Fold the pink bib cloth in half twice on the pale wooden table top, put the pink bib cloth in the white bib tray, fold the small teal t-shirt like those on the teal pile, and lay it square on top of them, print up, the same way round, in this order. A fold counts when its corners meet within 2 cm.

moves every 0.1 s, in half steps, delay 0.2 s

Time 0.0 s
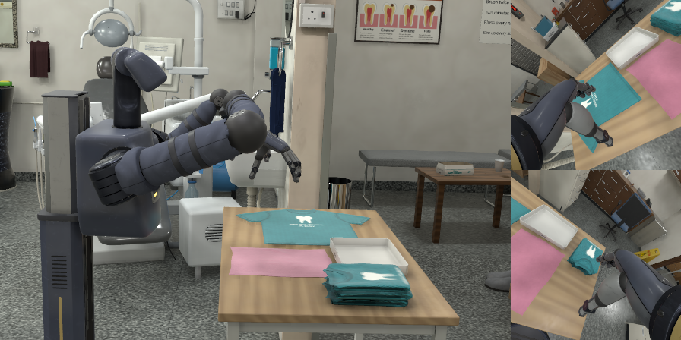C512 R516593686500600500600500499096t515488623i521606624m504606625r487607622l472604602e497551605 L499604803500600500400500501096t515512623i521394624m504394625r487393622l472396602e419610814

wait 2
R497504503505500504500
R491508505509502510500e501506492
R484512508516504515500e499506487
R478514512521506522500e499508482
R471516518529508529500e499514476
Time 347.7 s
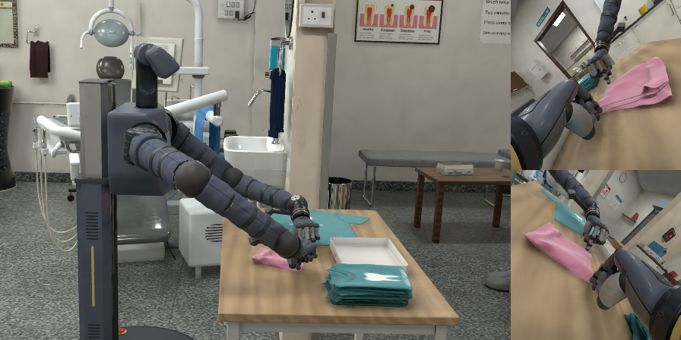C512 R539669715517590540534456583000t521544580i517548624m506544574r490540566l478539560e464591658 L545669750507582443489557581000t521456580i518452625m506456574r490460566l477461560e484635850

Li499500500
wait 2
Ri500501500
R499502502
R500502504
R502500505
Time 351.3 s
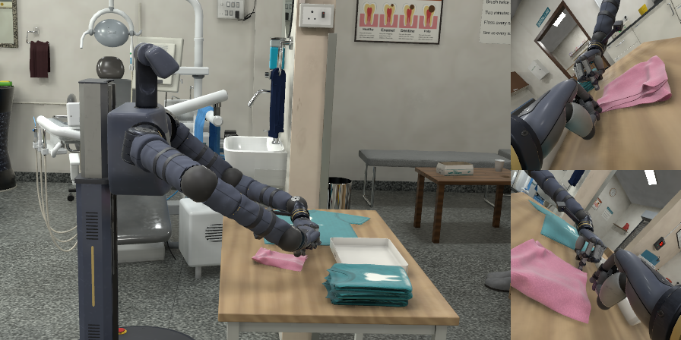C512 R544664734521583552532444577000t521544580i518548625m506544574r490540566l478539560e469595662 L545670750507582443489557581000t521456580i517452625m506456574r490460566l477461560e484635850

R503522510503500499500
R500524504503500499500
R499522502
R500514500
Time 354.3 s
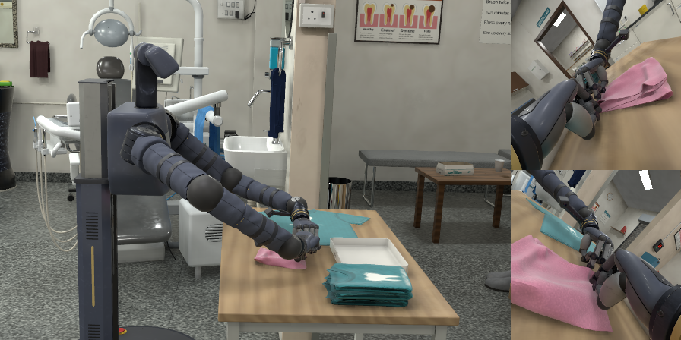C512 R545669741522581554531441575000t521544580i517547624m506544574r490540566l478539560e472602665 L545670750507582443489557581000t521456580i517452624m506456574r490460566l477461560e484635850

Ri499503501
Ri499503501
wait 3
R502498501
R502494501i500499500
R500488500
R500484500 Li501503498
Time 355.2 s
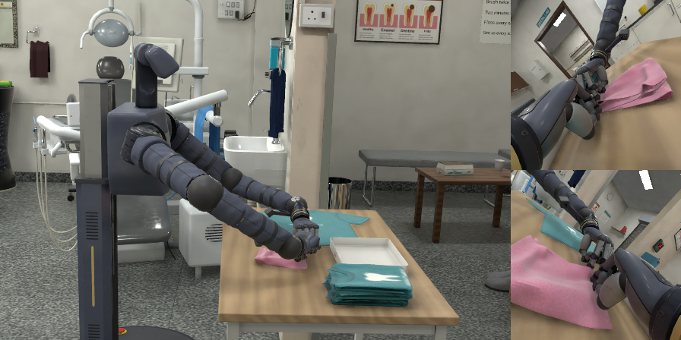C512 R545669741522581554531441575000t521544580i517550625m506544574r490540566l478539560e472601665 L545670750507582443489557581000t521456580i517452624m506456574r490460566l477461560e484635850

R501484498i500499500
R502484496 Li501505498
R503484493 Li501508497
R505486489e503484499 Li501509497
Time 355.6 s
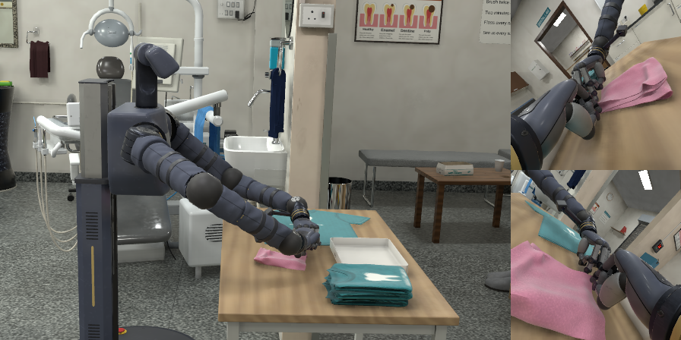C512 R545666740522581554531441575000t521544580i517548625m506544574r490540566l478539560e471599664 L545670750507582443489557581000t521456580i518452624m506456574r490460566l477461560e484635850

R506488485 Li502510496
R507488483
R508490481 Li501506497
R508492481
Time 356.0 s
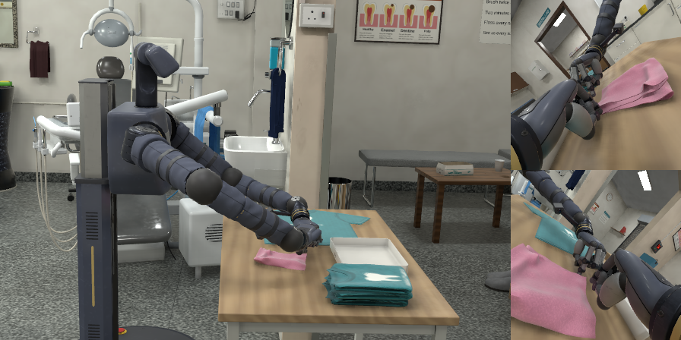C512 R546662737522581555531441575000t521544580i517547624m506544574r490540566l478539560e471596664 L545669750507582443489558581000t521456580i519457623m506456574r490460566l477461560e484635849

R504496484
R505498489 Li500503498
hold
Li501504498
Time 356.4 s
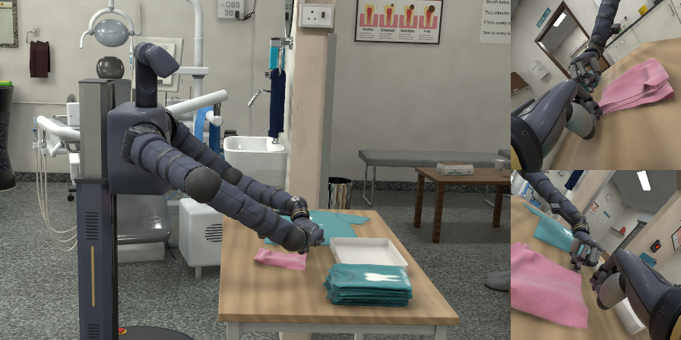C512 R547661734522581554531441575000t521544580i517547624m506544574r490540566l478539560e470595663 L545669750507582443489558581000t521456580i518458622m506456574r490460566l477461560e484635849

R500500500
Li501505498
Li501506497
hold
Li501507497
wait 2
L499504502i501508496
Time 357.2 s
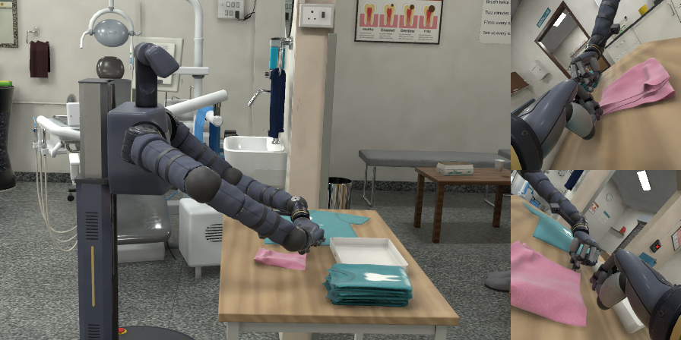C512 R547661734522581554531441575000t521544580i517547624m506544574r490540566l478539560e470595663 L545669750507582443489558581000t521456580i519459622m506456574r490460566l477461560e484635850

L500498504i501507496
L500490504
L500484504i501505498
L503478508i499498501
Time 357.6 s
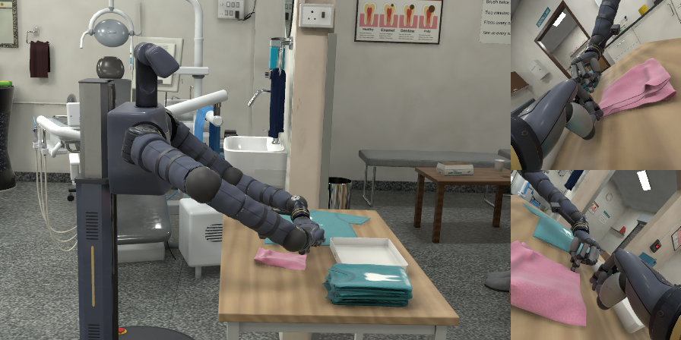C512 R547661734522581554531441575000t521544580i517547624m506544574r490540566l478539560e470595663 L545668750507582443489557581000t521456580i519464619m506456574r490460566l477461560e484634851

L505478513i499495503
L510480519i499493503
L514482523
L515486526
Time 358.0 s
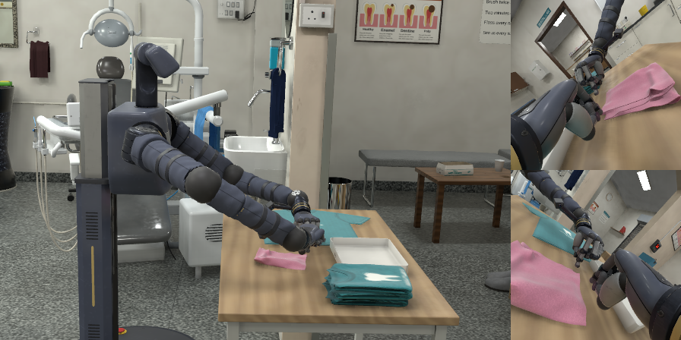C512 R547661734522581555531441575000t521544580i517547624m506544574r490540566l478539560e470595663 L546664753507582443489557581000t521457580i518456623m506456574r490460566l477461560e485632853

L515490526
L513494521
L509496515
L503500508
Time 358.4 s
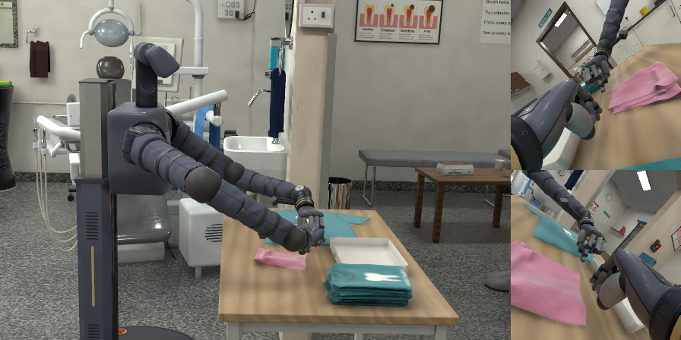C512 R547661734522581554531441575000t521544580i517547624m506544574r490540566l478539560e470595663 L549661758507582443489557581000t521456580i518454624m506456574r490460566l477461560e486631856

L501500503
hold
hold
hold
hold
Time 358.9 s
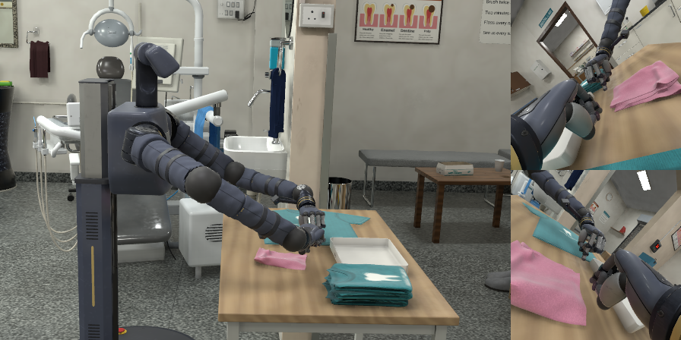C512 R547661734522581554531441575000t521544580i517547624m506544574r490540566l478539560e470595663 L550661759507582443489557581000t521456580i518454624m506456574r490460566l477461560e486630856

hold
L498500499
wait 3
R496498498497502501500 L498500499502498501500
R491494494495504502500 L495498496506496502500
R485490490492506503500 L493494495512492503500
R477488488491508507500 L490494492516490504500
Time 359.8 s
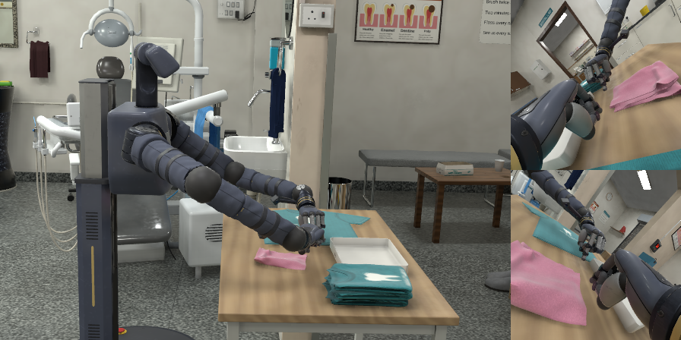C512 R547661733522582553532442575000t521544580i517547624m506544574r490540566l478539560e469594662 L549662759507583444488556582000t521456580i518454624m506456574r490460566l477461560e486630857

R474486485488510508500 L489494489517488507500
R472484484488510508500 L489494489520486508500
R470484483486510507500 L489492489521486506500
R471484482485512509500 L487492490521486506500
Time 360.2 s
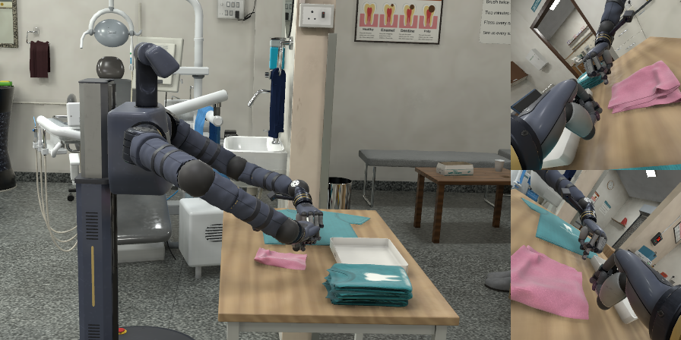C512 R542658730522587545540450577000t521544580i517547624m506544574r490540566l478539560e464587657 L547661757508589455479545587000t521456580i518454624m506456574r490460566l477461560e490622860

R473484482485512509500 L487494490521486506500
R472484484485510509500e477462488 L487494488520488508500e519466486
R472486484485510509500e476464490 L486492486520488508500e498524473
R474486485488510508500e481462494 L487490484519488506500e470588451
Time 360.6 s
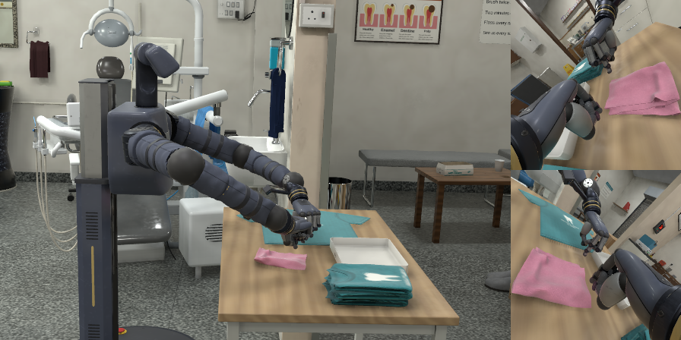C512 R535655726519592534549461578000t521544580i517547624m506544574r490540566l478539560e458579654 L545659755507595471468530590000t521456580i518454624m506456574r490460566l477461560e495611859

R476486486488508508500e486460498 L493494491517486505500e457606435
R476486486488508508500e482468497 L493498495519486506500e458584427
R477488486488508508500e475484492 L493498495519488506500e467558426
R477488486488508508500e472498489 L492496493517488505500e472540430
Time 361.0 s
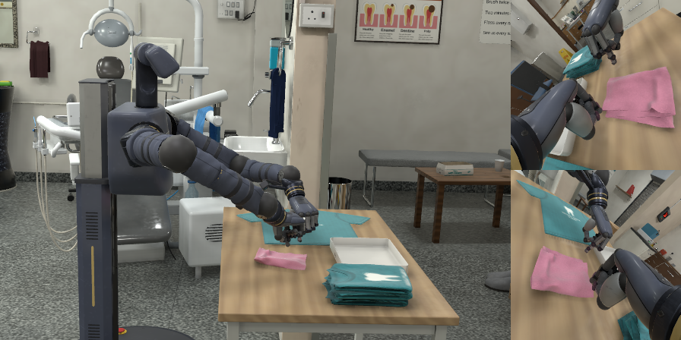C512 R529652722516596523557472577000t521544580i517547624m506544574r490540566l478539560e453571653 L542658753504599485458515590000t521456580i518454624m506456574r490460566l477461560e488630846

R479490487491508507500e474502489 L492498493516490504500e477526439
R486490492491506505500e481500492 L492498493511494505500e485514453
R491494494494504504500e489500495 L495498496507496503500e491508470
Re494500498 L498498499
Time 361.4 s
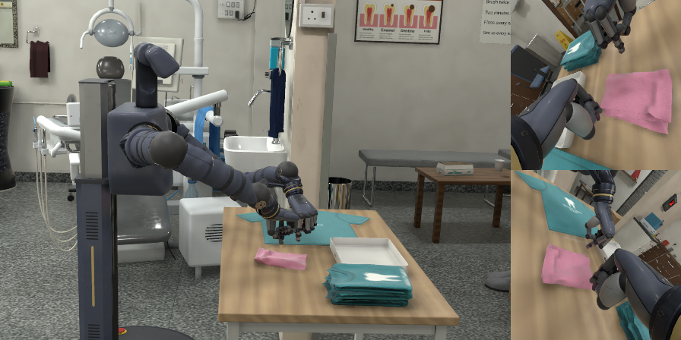C512 R524650719512598515563480575000t521544580i517547624m506544574r490540566l478539560e448571651 L541657752501600497451503587000t521456580i518454624m506456574r490460566l477461560e483636833

hold
hold
Lt500500501i499497501
L498500499t500500512i498485504m500500508r500500503
L500500500t497514535i498468505m499494527r499501519l501503510
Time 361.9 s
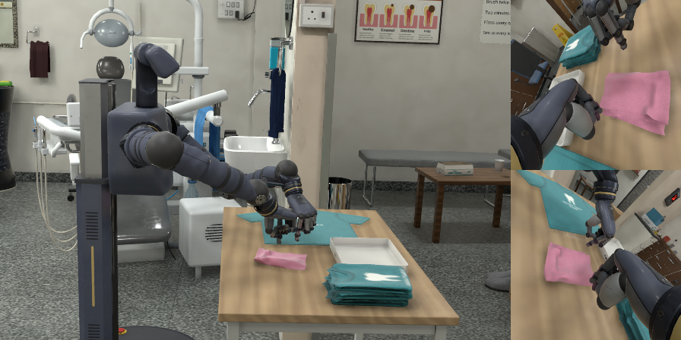C512 R524649718511598513564483575000t521544580i517547624m506544574r490540566l478539560e447571650 L540657752500600500449500586000t521456580i518453624m506456574r490460566l477461560e483636832

Lt495541543i501454502m498469546r498479547l500494534
Lt495552530i504456497m499447541r497445552l496465548
Lt497542510i503475496m500450523r498439535l494435532
Lt499523498i502486496m499470506r499452509l496444510
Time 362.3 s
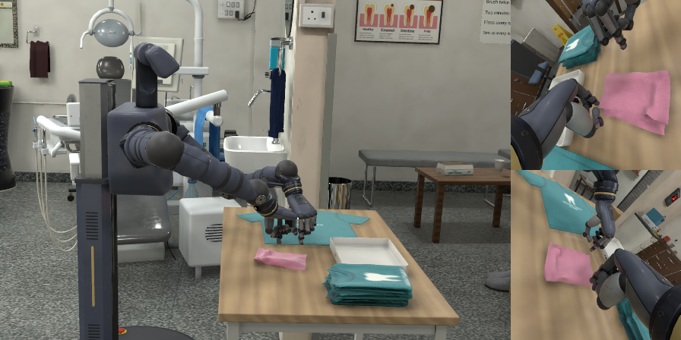C512 R524649718511598513564483575000t521544580i517547624m506544574r490540566l478539560e447571650 L540657752500600500450500586035t517478622i517415629m506442612r489455601l477463583e483636832

Li502494498m499483500
Lr500491498l500491496
Lr500496499l500496498
Lt500494501i500511501m500508499r500506500l500517505
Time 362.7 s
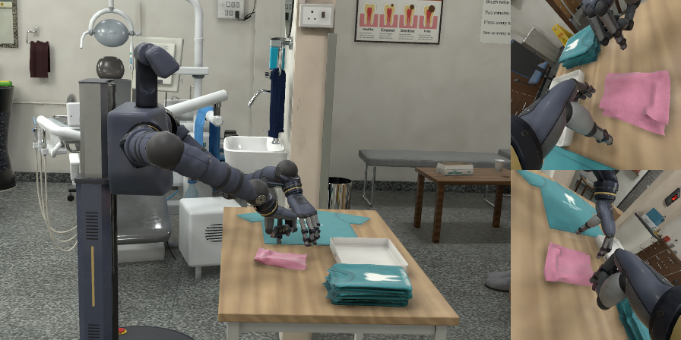C512 R524649718511598513564483575000t521544580i517547624m506544574r490540566l478539560e447571650 L540657752500600500450500586096t515511623i520395624m504398626r487396622l473401605e483636832

L498502499t500489501i500517501m500512500r500512500l500507504
L499504497t500486501i500515501m500512500r500512500l500505503
L500506496t500487500i500512500m500513500r500511500l500505501
L500508496t499488500i500513500m500512500r500512500l500514501
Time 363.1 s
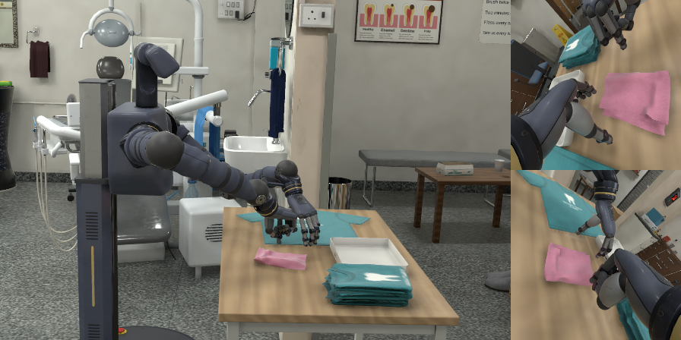C512 R524649718511598513564483575000t521544580i517547624m506544574r490540566l478539560e447571650 L540658752500600500450500586083t516504624i521408625m504404625r487403622l472408608e483637831

L500510496t499488500i500512500m500512500r500512500l500511501
L502510496t500488500i500505500m500511500r500512500
L502508494t500496500i500503500m500505500r500505500l500502500
L500508494t500497500m500504500r500504500
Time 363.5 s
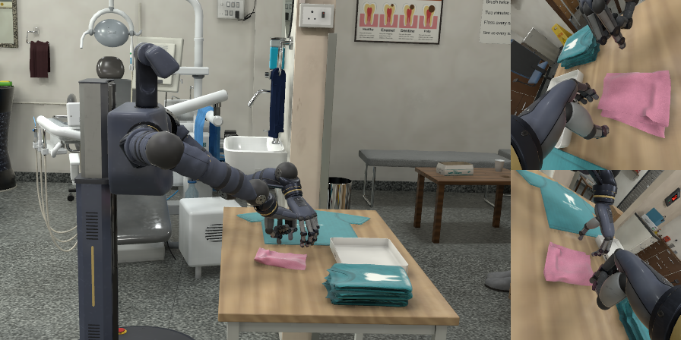C512 R524649718511598513564483575000t521544580i517547624m506544574r490540566l478539560e447571650 L540659751500600500450500586054t515489624i521422625m504418625r487417622l472420609e482637831

L500510494m500501500r500502500
L500510494t501489498i500506499m500503499
L500510494t500499500i500501500m500501500e504496502
L500508494t500500501i500499500
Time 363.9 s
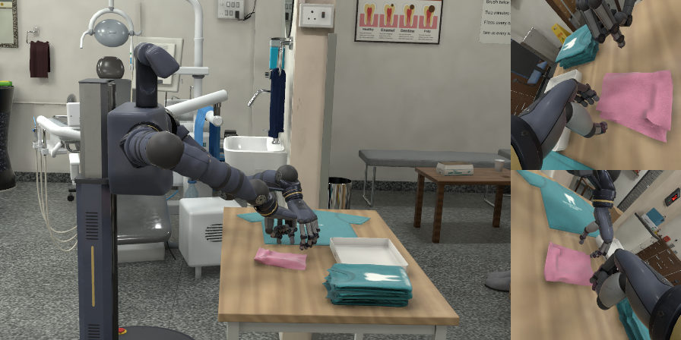C512 R524649718511598513564483575000t521544580i517547624m506544574r490540566l478539560e447571650 L540662749500600500450500586046t515484624i521424625m504423625r487423622l472421609e482637830

L500508496t500504501
L500510496t500501500
L500508496
L500506496
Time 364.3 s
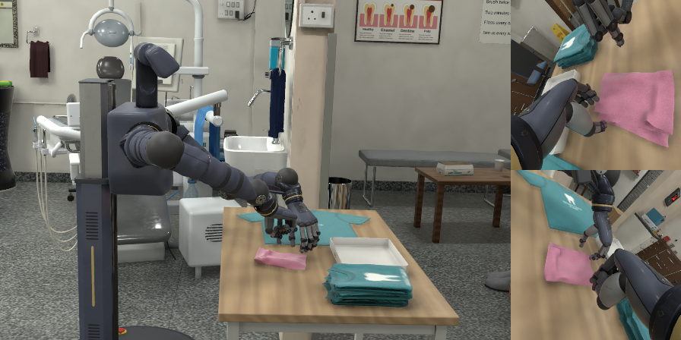C512 R524649718511598513564483575000t521544580i517547624m506544574r490540566l478539560e447571650 L540664748500600500450500586044t515483625i521424625m504424625r487423622l472421609e482637829

L500504496
hold
L500502500
hold
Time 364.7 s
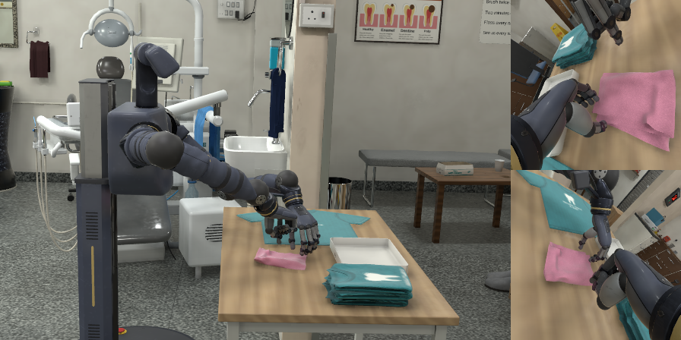C512 R524649718511598513564483575000t521544580i517547624m506544574r490540566l478539560e447571650 L541665747500600500450500586044t515482624i521424625m504424625r487423622l472421609e482637829

hold
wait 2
L498502499
L498504499
L498506499498500499500
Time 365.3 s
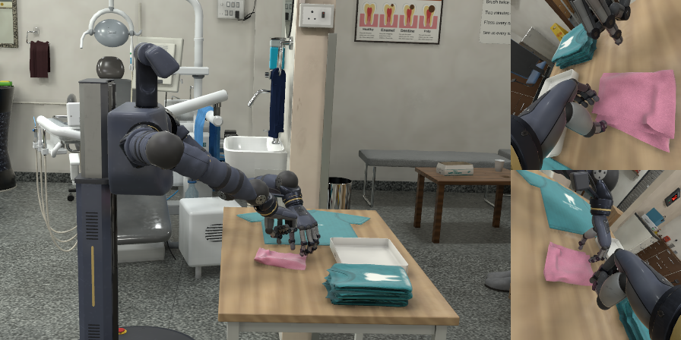C512 R524649718511598513564483575000t521544580i517547624m506544574r490540566l478539560e447571650 L541665747500600500450500586044t515482624i521424625m504424625r487423622l472421609e482637829

L498508499496500498500
L497508501
L497508501499500497500e501502509
L500510500e503500510
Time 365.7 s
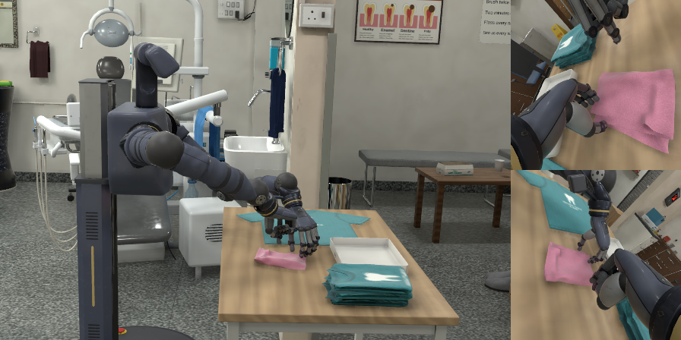C512 R524649718511598513564483575000t521544580i517547624m506544574r490540566l478539560e447571650 L540667747501600498450502586044t515482624i521424625m504424625r487423622l472421609e481638829

L500508500498500499500
L500506500
L500506500
hold
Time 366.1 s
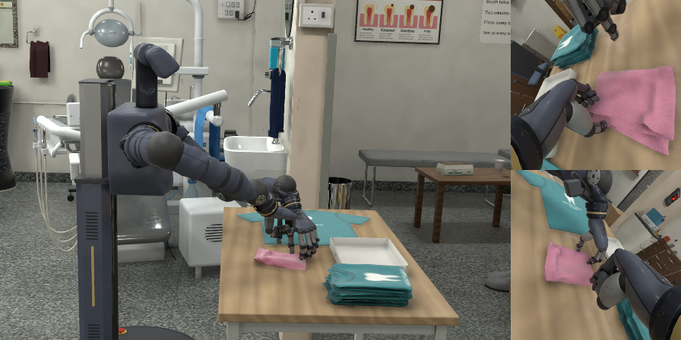C512 R524649718511598513564483575000t521544580i517547624m506544574r490540566l478539560e447571650 L540668747502600497450503586044t515483624i521424625m504424625r487423622l472421609e481639831

hold
Lt500495500i500504500m500505500r500505500l500505500
hold
Li500504500m500505500r500505500l500505500
Lt500496500i500504500m500505500r500506500l500505500
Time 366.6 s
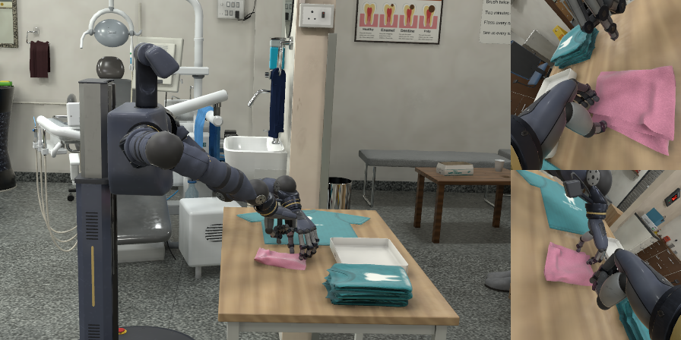C512 R524649718511598513564483575000t521544580i517547624m506544574r490540566l478539560e447571650 L540669747502600497450503586041t515481624i521425625m504426625r487425622l472424609e481639831

Lt500496500i500504500m500505500l500505500
L499506502t500496500i500504500m500505500r500506500l500505500
Lt500495500i500504500m500505500r500506500l500505500
Lt500495500i500504500m500505500r500506500l500505500
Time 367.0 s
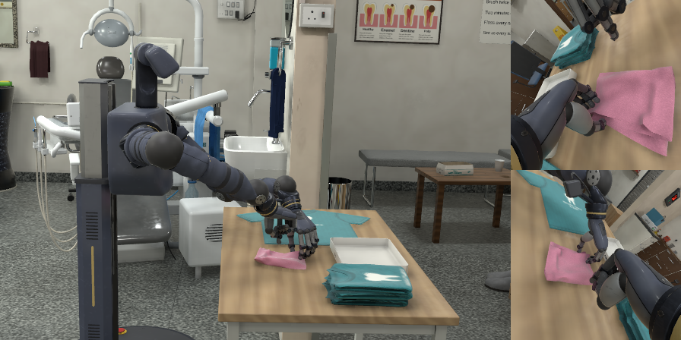C512 R524649718511598513564483575000t521544580i517547624m506544574r490540566l478539560e447571650 L540668747502600497450503586032t515478624i521429625m504433625r487432622l472430609e481639831

Lt500495500i500504500m500505500r500506500l500505500
Lt500495500i500505500m500505500r500506500l500505500
Lt500495500i500505500m500505500r500506500l500505500
Lt500494500i500505500m500505500r500506500l500505500
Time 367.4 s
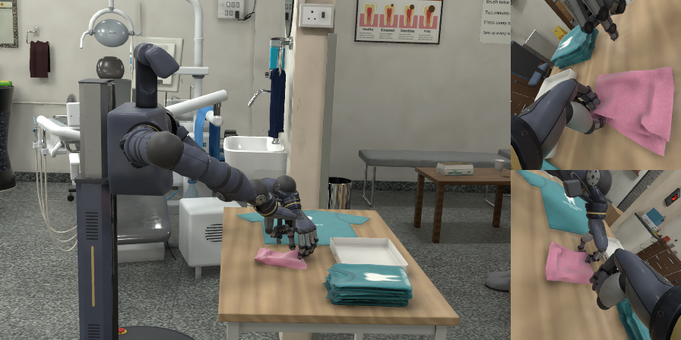C512 R524649718511598513564483575000t521544580i517547624m506544574r490540566l478539560e447571650 L540668747502600497450504586022t515473625i521433625m504438625r487439622l472436609e481639831

Lt500494500i500505500m500505500r500506500l501505500
Lt500494500i501505500m500506500r500506500l501505500
Lt500494500i501505500m500506500r500506499l500505500
Lt500493500i500506500m500506500r500506499l500505500
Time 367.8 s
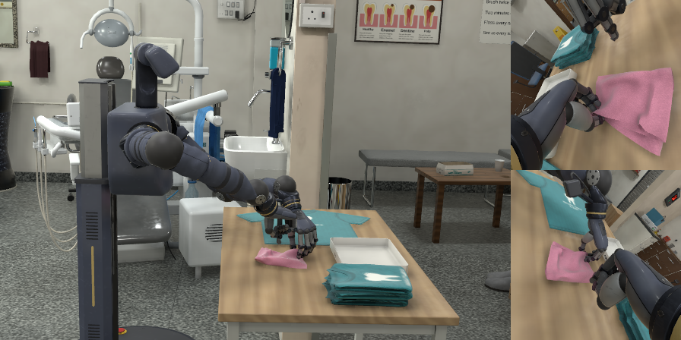C512 R524649718511598513564483575000t521544580i517547624m506544574r490540566l478539560e447571650 L540668747502600497450504586011t515467625i520439626m504444626r487447622l472442609e481639831

Lt500493499i500506500m500506499l500505500
Lt500491499i500506500m500506499r500502500l500505500
Lt500494499i500507499
Lt500495499i500508499m500502499
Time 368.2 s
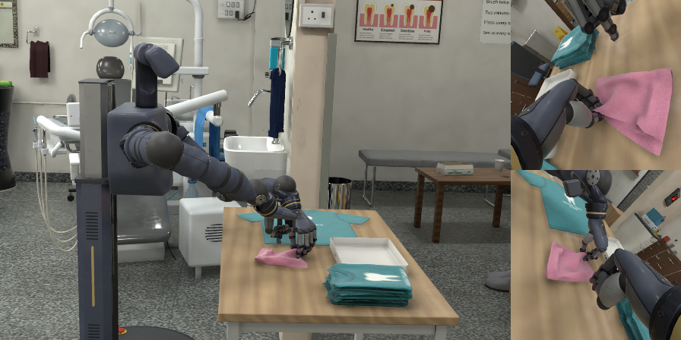C512 R524649718511598513564483575000t521544580i517547624m506544574r490540566l478539560e447571650 L540668747502600497450504586003t515465626i521444626m504449626r487453621l472448609e481639831

Lt501481494i499510497m501506497
Lt503467486i498516493m501510495
Lt505457478i498521489m501513493
hold
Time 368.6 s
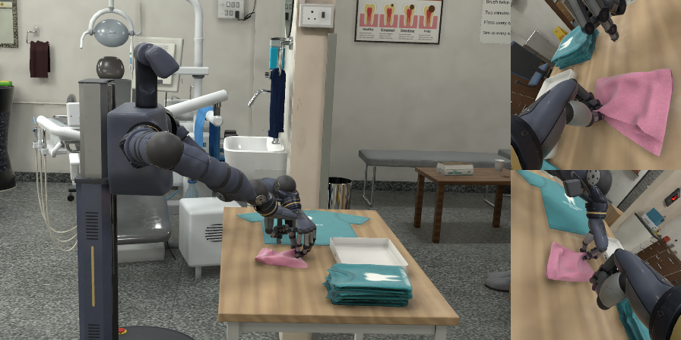C512 R524649718511598513564483575000t521544580i517547624m506544574r490540566l478539560e447571650 L540668747502600497450504586000t515464626i521448626m504449626r487453621l472451609e481639831

Lt506457478
hold
Lm499514493
hold
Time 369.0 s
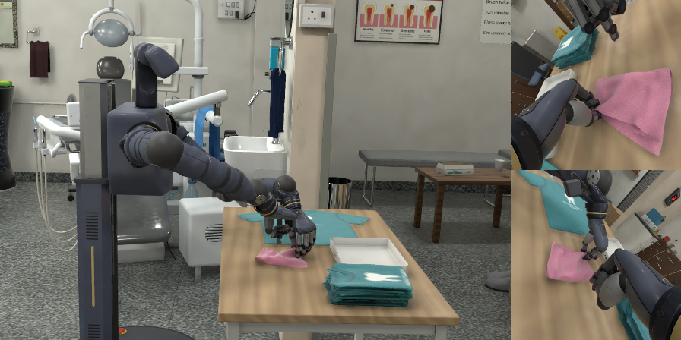C512 R523649718511598513564483575000t521544580i517547624m506544574r490540566l478539560e447571650 L540668747502600497450504586000t515462625i520446626m506449627r487453621l472451609e481639831

L500508500
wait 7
L499508502
hold
hold
L499504502
L499500502
L500498500
L500494500
L500490500
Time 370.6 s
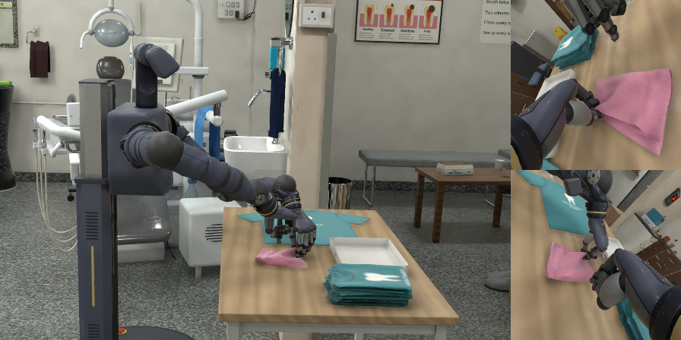C512 R524649718511598513564483575000t521544580i517547624m506544574r490540566l478539560e447571650 L540668747502600497450503586000t515461625i520446626m506448627r487453621l472451609e481638831

L500490500
L500494500
hold
hold
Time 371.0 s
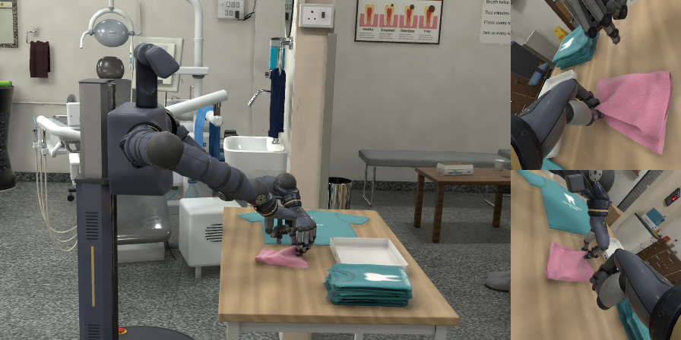C512 R524649718511598513564483575000t521544580i517547624m506544574r490540566l478539560e447571650 L540666747502600497450503586000t515461625i520446626m506448627r487453621l472451609e481638831

Lt505461479i499522490
Lt503473487i500513494m498507495r500494501l499494501
Lt501497497i501495499m498491498r499487501l498486501
Lt500515499i500484499m498482498r499477501l500479500
Lt500520500i499483499r500484500l501480499
Lt500520500i499485499m500486499r501492499l503492499
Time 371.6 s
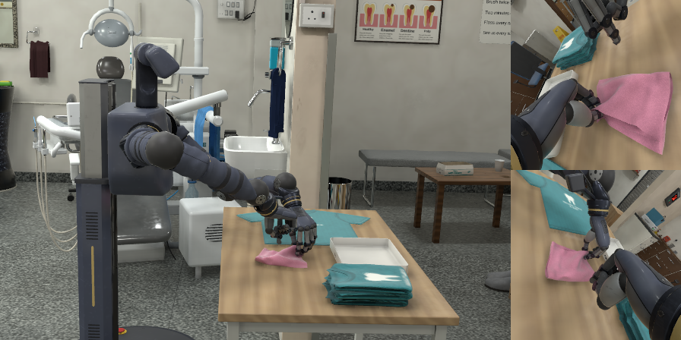C512 R524649718511598513564483575000t521544580i517547624m506544574r490540566l478539560e447571650 L540666747502600497450503586005t515461623i521441625m504440625r487441622l470439610e481638831

Lt500509500i500494500m500494500r501494499l501494499
Lt500502500i500499500
hold
Lm500501500
